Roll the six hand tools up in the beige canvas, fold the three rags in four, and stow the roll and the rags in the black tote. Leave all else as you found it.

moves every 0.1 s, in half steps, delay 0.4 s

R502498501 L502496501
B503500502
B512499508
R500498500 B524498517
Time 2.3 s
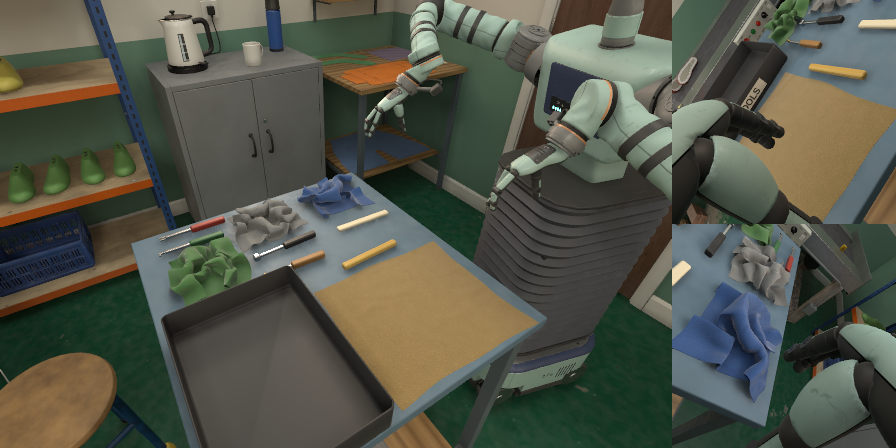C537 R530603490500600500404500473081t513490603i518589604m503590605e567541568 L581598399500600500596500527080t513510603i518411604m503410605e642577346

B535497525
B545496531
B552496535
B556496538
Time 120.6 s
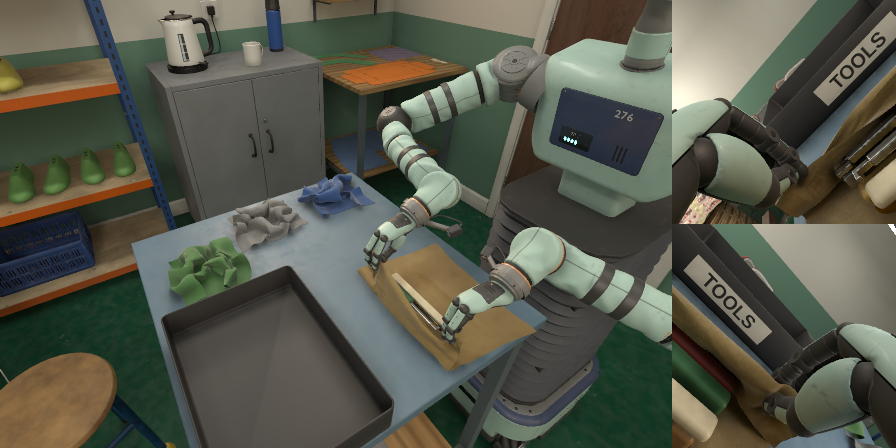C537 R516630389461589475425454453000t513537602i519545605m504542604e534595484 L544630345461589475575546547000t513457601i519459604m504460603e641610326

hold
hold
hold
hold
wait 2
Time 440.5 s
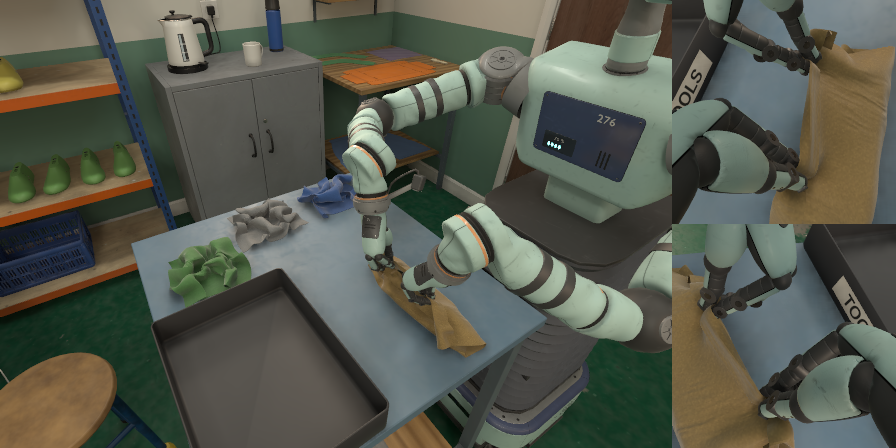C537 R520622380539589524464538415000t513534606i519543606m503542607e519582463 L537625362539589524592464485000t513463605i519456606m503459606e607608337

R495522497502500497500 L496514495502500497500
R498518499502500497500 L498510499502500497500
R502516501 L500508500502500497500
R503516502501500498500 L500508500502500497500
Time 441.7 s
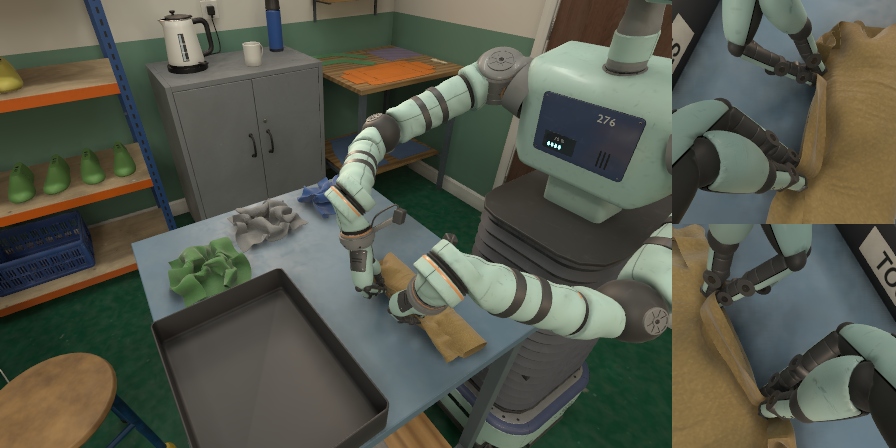C537 R518637378547583530469547418000t513535606i519543606m503542607e523589456 L533635360547583529588456482000t513463605i519456606m503459606e604608341

hold
hold
hold
R502494501
R500492500t502520492i498489495m501497497
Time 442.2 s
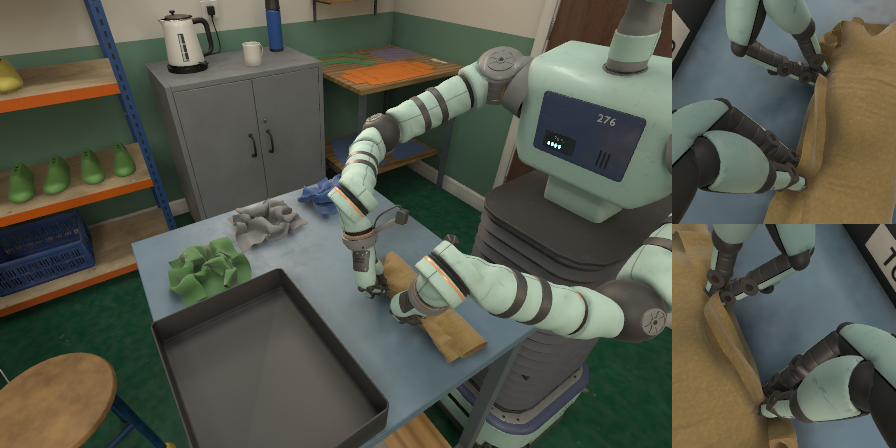C537 R519637379547583530469547418000t513535606i519543606m503542607e523589457 L534636360547583529588456482000t513463605i519456606m503459606e605608341

R498490499t500488502i500517503m500523503
R498488499t500460499i500537501m500543500
R498488499t500454498i498544498m500539499
R497488498m500527497
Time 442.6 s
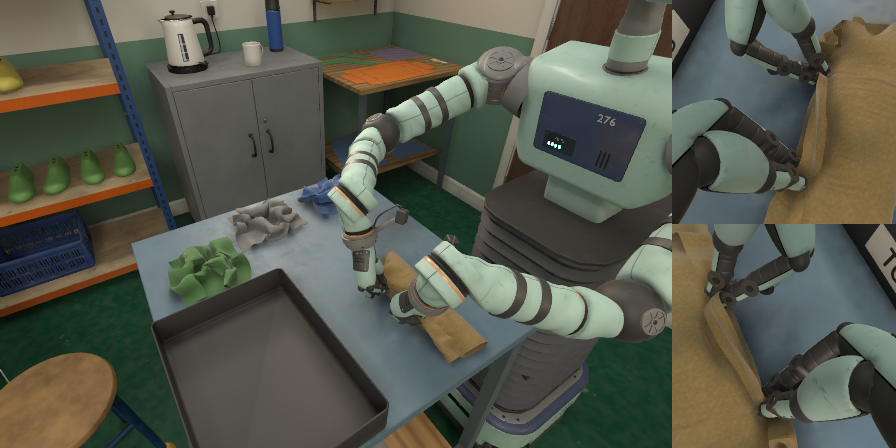C537 R519637379547583530469547418000t513535606i519543606m503542607e523589457 L534636360547583529588456482000t513463605i519456606m503459606e604608341

R494486494i498514496m500523496
R491480492m500523495
R490476494500502500500m500518495
R492472497499502502500m500503499
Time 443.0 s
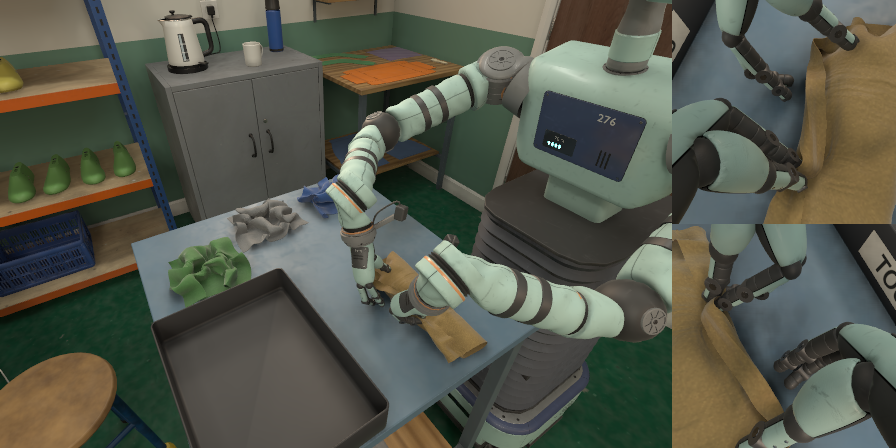C537 R518635379547583530469547418066t513499606i519581607m504573607e523588457 L534636360547583529588456482000t513463605i519456606m503459606e604608341

R497474505497506508500m500494502
R504482512497512512500m500492503
R509488520496516518500
R510492525495518523500
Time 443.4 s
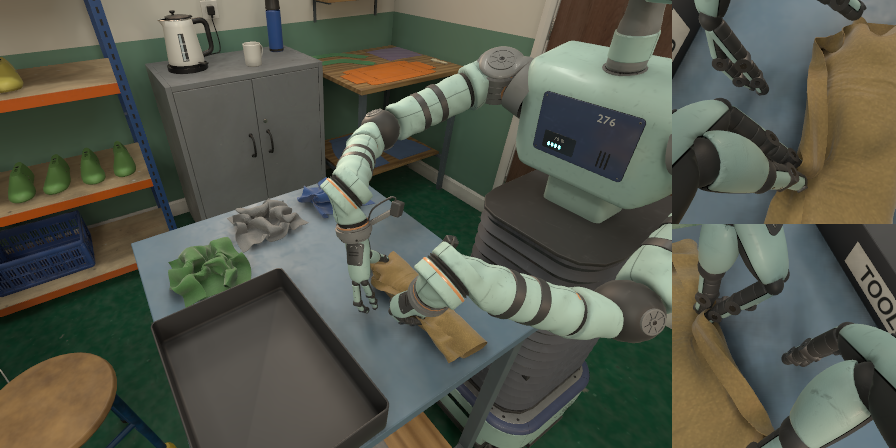C537 R516631377547583529468547418081t513490603i518586605m504598602e522586455 L534636360547583529588456482000t513463605i519456606m503459606e604608341

R512492529495520523500
R512492529495522523500
R514492527494522525500
R514492527494522525500
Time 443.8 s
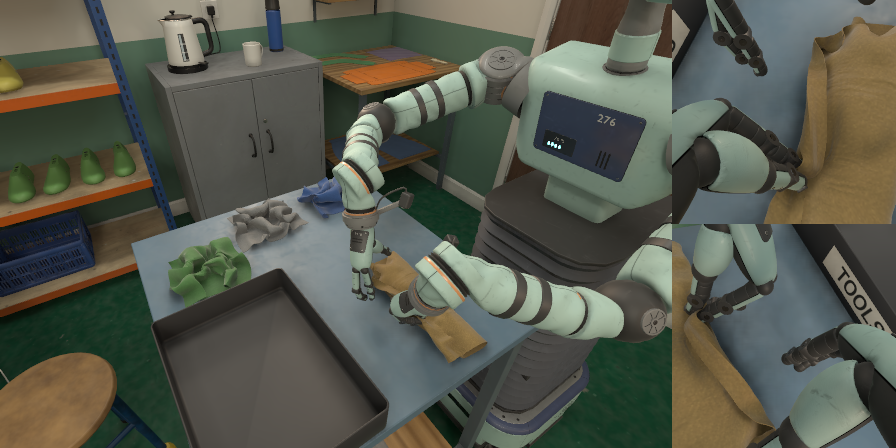C537 R516628381538590521453539421081t513489603i518586605m504590605e520584464 L534636360547583529588456482000t513463605i519456606m503459606e605608341

R514494527495522523500
R514494527495520523500
R515494526495520523500
R514496523494518520500
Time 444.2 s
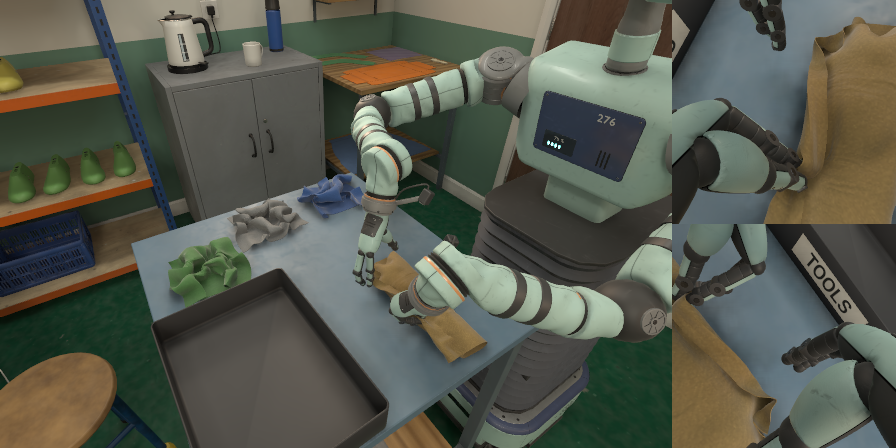C537 R518627386525596513436526428081t513489603i518586605m504590605e519583471 L534636360547583529588456482000t513463605i519456606m503459606e604608341

R515506517495516516500
R516514512494514513500
R514516508494510510500
R510514506496508507500
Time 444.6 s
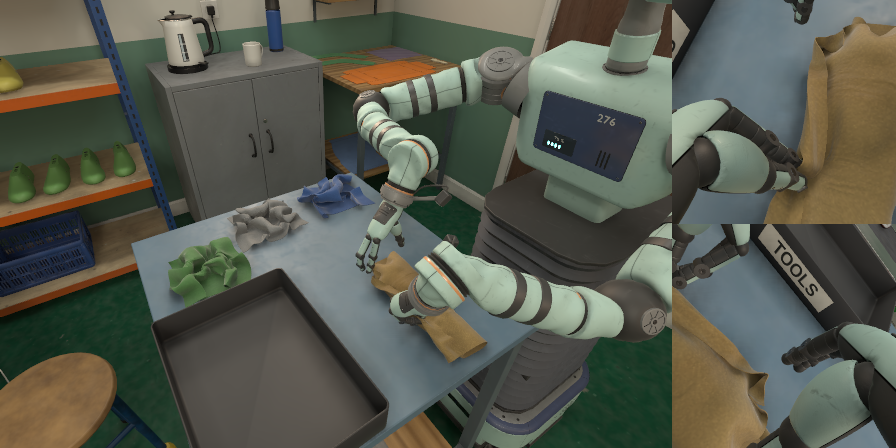C537 R520626391509599505422511439081t513489603i518586605m504590605e518582477 L534636360547583529588456482000t513463605i519456606m503459606e604608341

R507508504
hold
hold
R504506500
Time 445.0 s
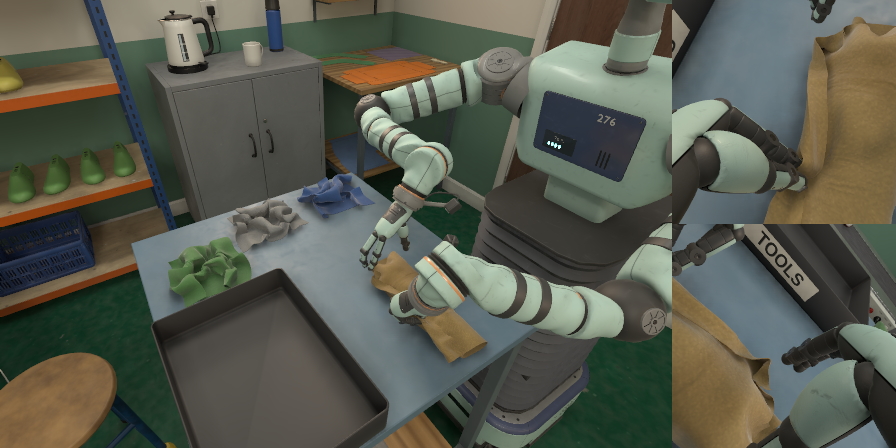C537 R522630394501600500416501446081t513489603i518586605m504590605e519585478 L534636360547583529588456482000t513463605i519456606m503459606e604608341

R508516503
R508526503
R506532501
R504528500
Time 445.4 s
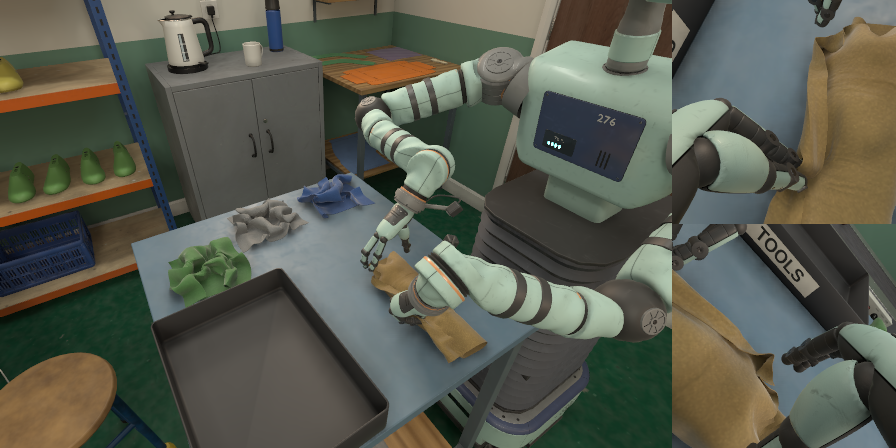C537 R523631394500600500415500447081t513489603i518586605m504590605e520586478 L534636360547583529588456482000t513463605i519456606m503459606e604608341

R502520501
R502508501
hold
Ri500504499
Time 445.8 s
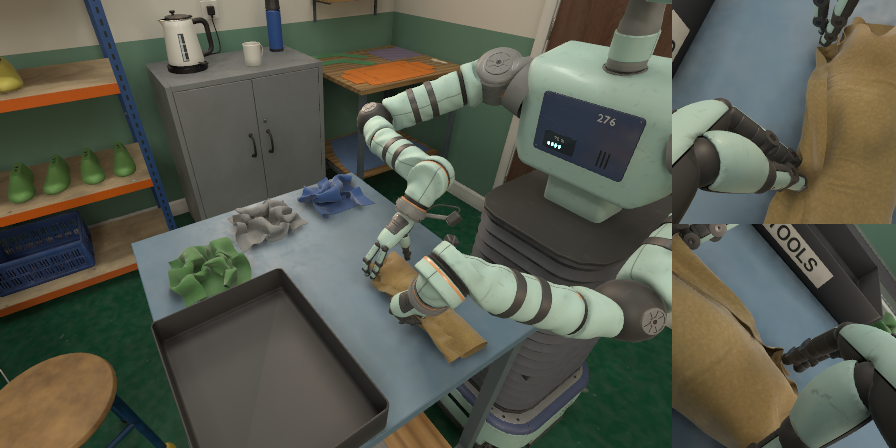C537 R524637394500600500415500447081t513489603i518586605m504590605e521590478 L534636360547583529588456482000t513463605i519456606m503459606e604608341

Ri500505498
hold
R503498499t500509501i500495501m500495500
Ri500490501
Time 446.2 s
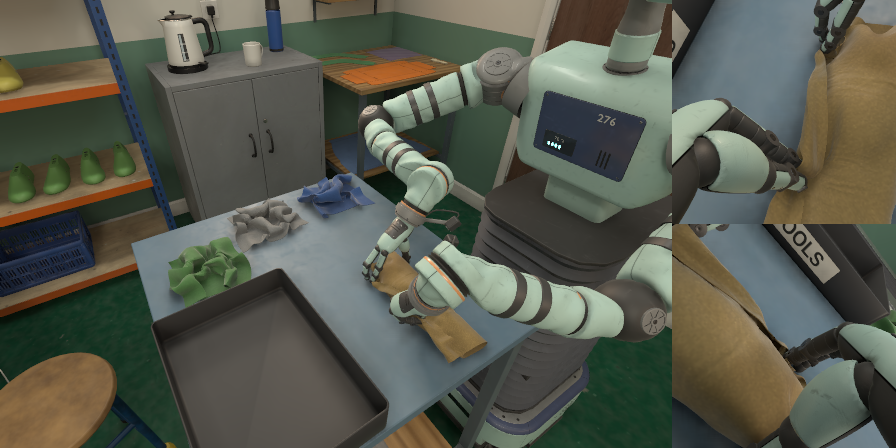C537 R524639395500600500415500447081t513489603i518586605m504590605e522592479 L534636360547583529588456482000t513463605i519456606m503459606e604608341

Rt500508501i500491501m500494500
Rt500506500i500494500m500494500
Rt500506500i500494500m500494500
Rt500505500i500494500m500494500
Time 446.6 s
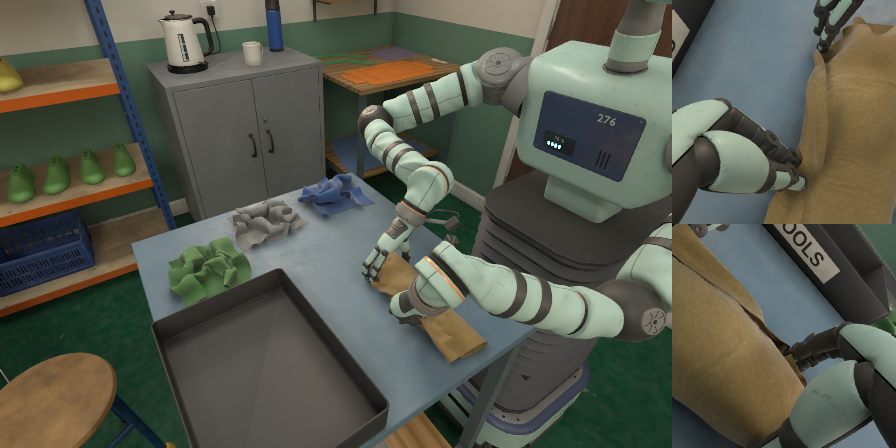C537 R524640394500600500415500447081t513494604i518587605m504588605e522592479 L534636360547583529588456482000t513463605i519456606m503459606e604608341

R502498501t500506500i500494500m500494500
Rt500506500i500494500m500494500
Rt500506500i500494500m500494500
Rt500505500i500494500m500495500
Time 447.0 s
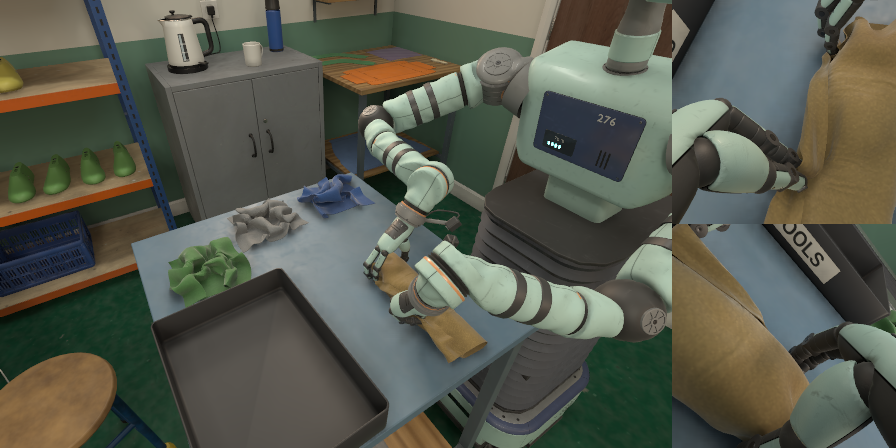C537 R524640394500600500415500447065t513502604i518577605m504582605e522592479 L534636360547583529588456482000t513463605i519456606m503459606e604608341

Rt500505500i500494500m500495500
Rt500505500m500495500
Rt500505500i500495500m500495500
Ri500495500m500495500
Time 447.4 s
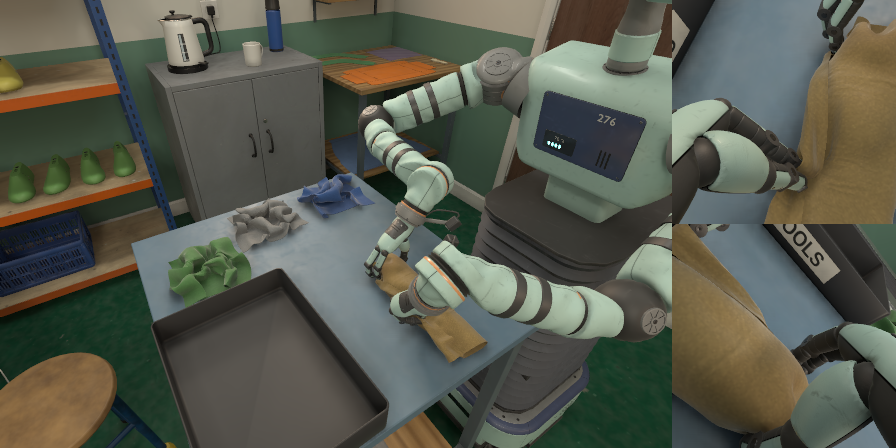C537 R524640394500600500415500447053t513507604i517570605m504575605e522592479 L534636360547583529588456482000t513463605i519456606m503459606e604608341

Rt500504500m500496500
Rt500504500i500495500m500496501
Rt500504500m500496500
Rt500504500i500495500m500496500
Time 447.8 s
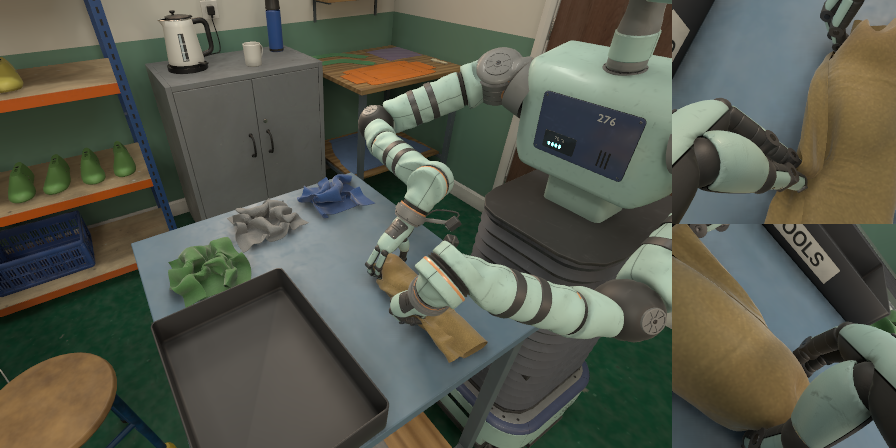C537 R524639394500600500415500447044t513511604i517566605m504569605e522592479 L534636360547583529588456482000t513463605i519456606m503459606e604608341

Rt500504500i500495500m500495500
Rt500504500m500496500
Rt500505500i500495500m500496500
Rt500505500i500495500m500495500
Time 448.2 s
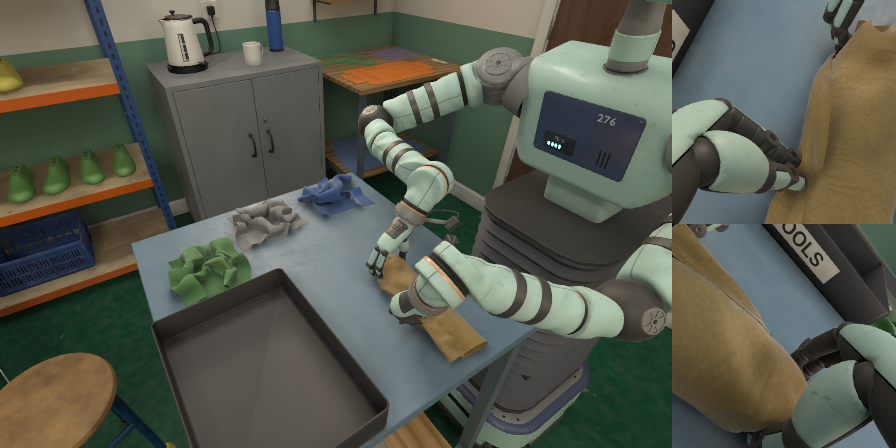C537 R524639394500600500415500447037t512514604i517563605m504564605e522592479 L534636360547583529588456482000t513463605i519456606m503459606e604608341

Rt500505500i500494500
Rt500505500i500493500m500496500
Rt500505500i500493499m500495500
Rt500505500i500491499
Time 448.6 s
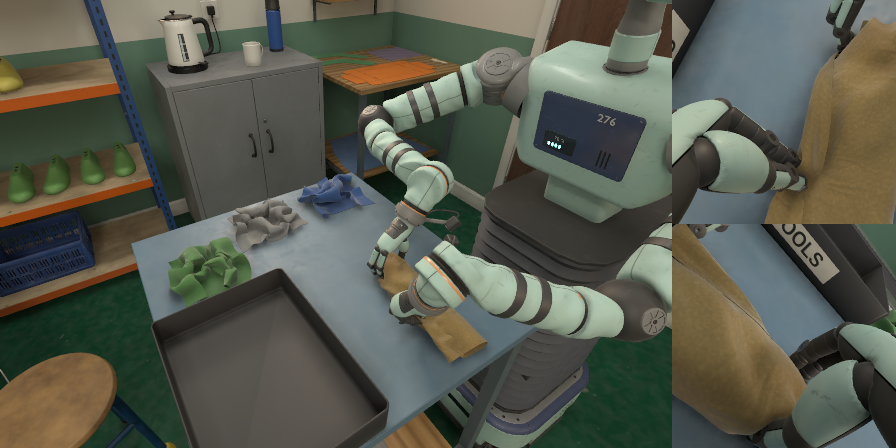C537 R524639394500600500415500447029t512518605i517560606m504558605e522592479 L534636360547583529588456482000t513463605i519456606m503459606e604608341

Rt500505500i500492499m500495500
Rt500506499i500493499m500495500
Rt500506499i500493499m500495500
Rt500507500i500494500m500495500
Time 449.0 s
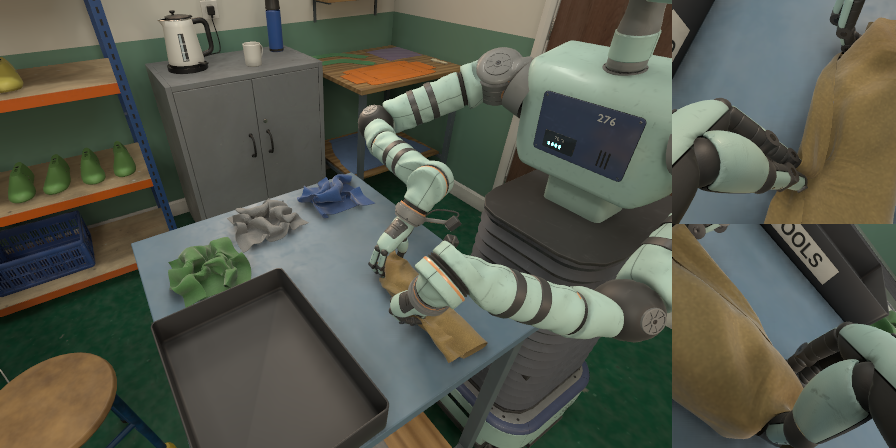C537 R524639394500600500415500447020t512522605i517556606m504554605e522592479 L534636360547583529588456482000t513463605i519456606m503459606e604608341

Ri500494500m500495500
Rt500506500i500493500m500495500
Rt500508499i500491498m500495499
Rt500504499i500490497m500494499
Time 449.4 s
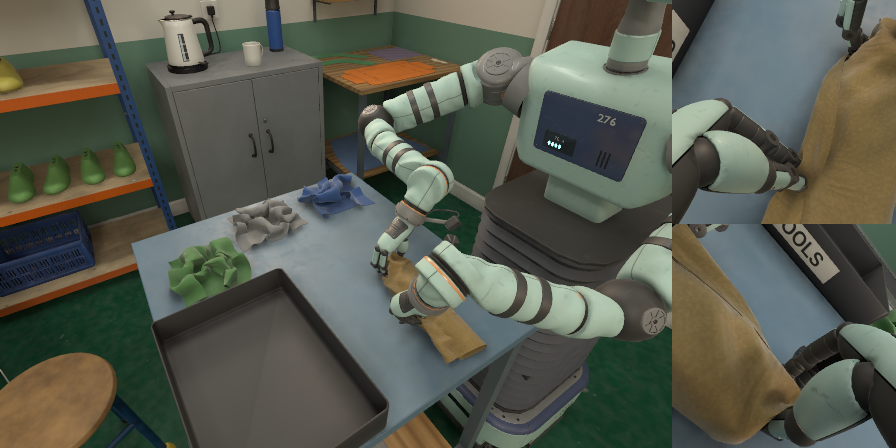C537 R524639394500600500415500447010t512526605i518550606m504548605e522592479 L534636360547583529588456482000t513463605i519456606m503459606e604608341

Ri500495499m500494500
Rt501509498i499494498m500499499
Rt502521493i498487495m500496497
Rt504533485i498480490m500492494
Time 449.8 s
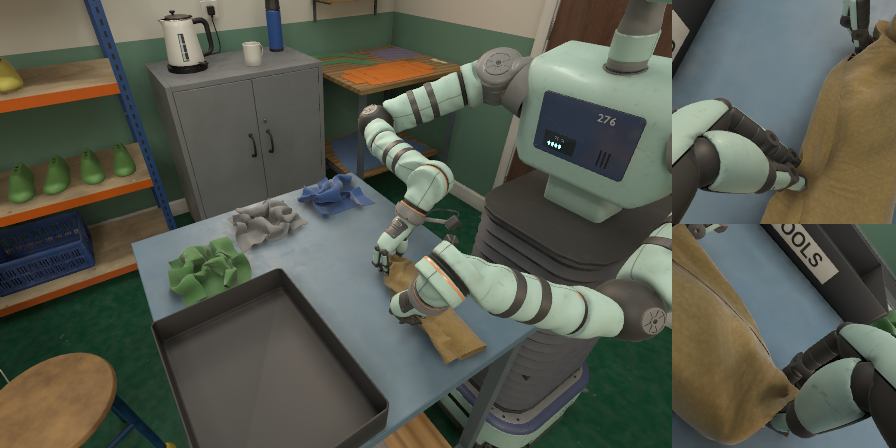C537 R524639394500600500415500447005t512528606i518547607m504544606e522592479 L534636360547583529588456482000t513463605i519456606m503459606e604608341

Rt505537480i498477487m501488493
Ri499477487
Rm503490494
hold
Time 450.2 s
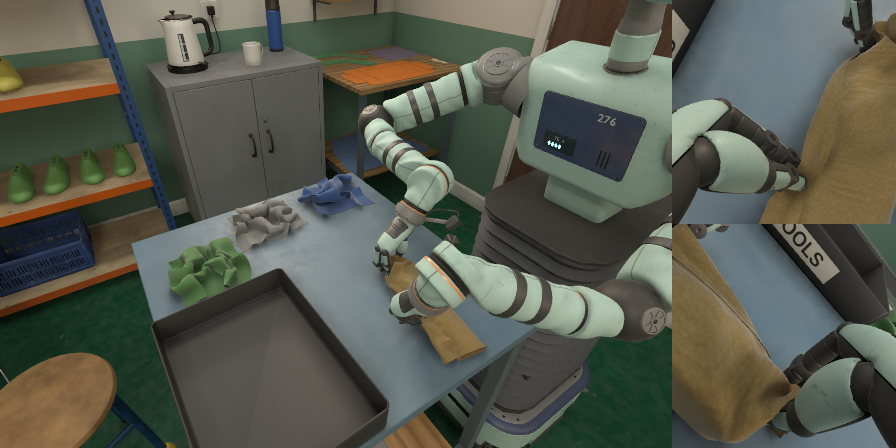C537 R524639395500600500415500447000t512530605i517543606m503543606e522592479 L534636360547583529588456482000t513463605i519456606m503459606e604608341

hold
hold
hold
hold
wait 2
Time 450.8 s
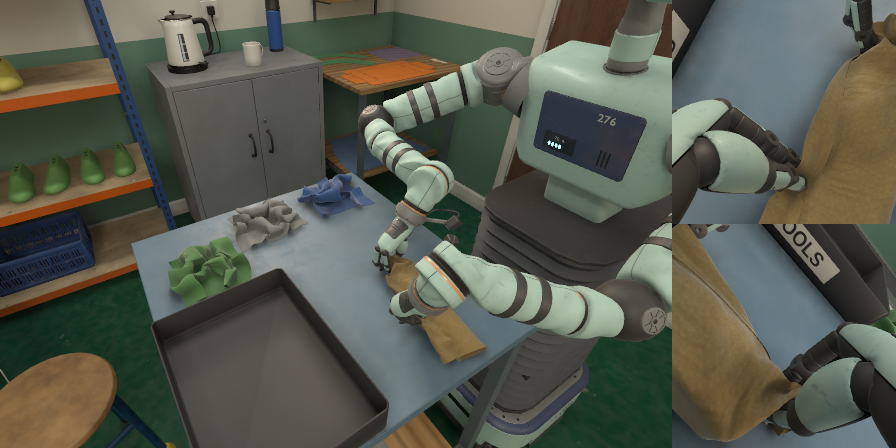C537 R524639394500600500415500447000t512531605i518543605m502541605e522592479 L534636360547583529588456482000t513463605i519456606m503459606e604608341

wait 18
L501494498t503473487i497519491m501507495
L501490498t501496499i499499500m500489502
L498490499t500531502i500470502m500464503
L498490499t500546499i500458499m501456500
L498490499t501544497i499465497m502469498
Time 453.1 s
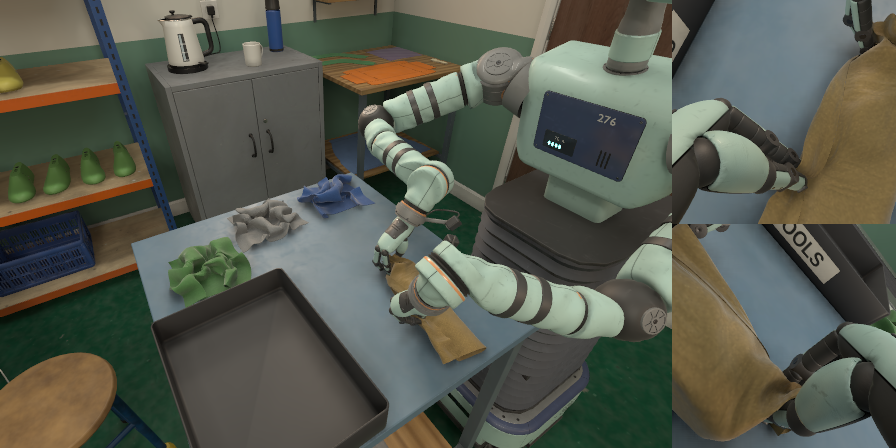C537 R524639394500600500415500447000t512531605i518543605m502541605e522592479 L534636360547583529588456482000t513463605i519456606m503459606e604608341

L498488496t500525495i499480495m501482496
L496482495t500510497i499491497
L493478496m500496499
L490474494
